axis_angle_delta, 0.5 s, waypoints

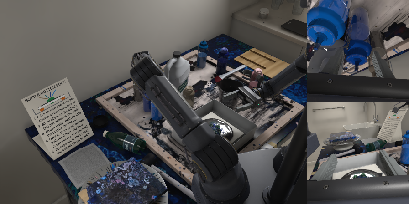R 445 -76 970, -19 98 0, 98 19 0, 84. L 703 242 949, 37 -19 -91, 45 89 0, 58. Base. Camera -463 538 1854, 74 -20 -64, -27 -96 0

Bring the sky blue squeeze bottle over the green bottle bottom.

right position: 0.0 0.0 0.0
left position: -0.1 0.0 7.1; rotation: -0.63 0.78 -0.05 0.1
base: 0.0 0.0 0.0
